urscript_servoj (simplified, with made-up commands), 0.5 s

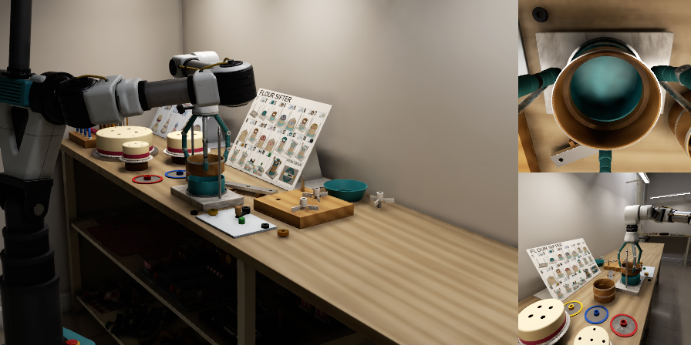R joints 114 60 -98 131 99 -89 28, 489 -227 119, 0 0 -100, 75 66 0, 105, tips 0 -57 199, 53 31 199, -51 31 199. Torso joints 249. Base. Camera -1084 -1694 674, 75 60 -26, 63 -78 0
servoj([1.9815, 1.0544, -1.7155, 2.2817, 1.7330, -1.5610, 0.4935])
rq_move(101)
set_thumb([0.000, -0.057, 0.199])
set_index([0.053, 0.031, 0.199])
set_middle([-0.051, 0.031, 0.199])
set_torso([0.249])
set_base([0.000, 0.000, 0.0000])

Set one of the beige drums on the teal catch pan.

servoj([1.9658, 1.0627, -1.7231, 2.2883, 1.7115, -1.5493, 0.4923])
rq_move(123)
set_thumb([0.000, -0.039, 0.198])
set_index([0.030, 0.017, 0.197])
set_middle([-0.027, 0.017, 0.197])
set_base([0.000, 0.000, 0.0001])
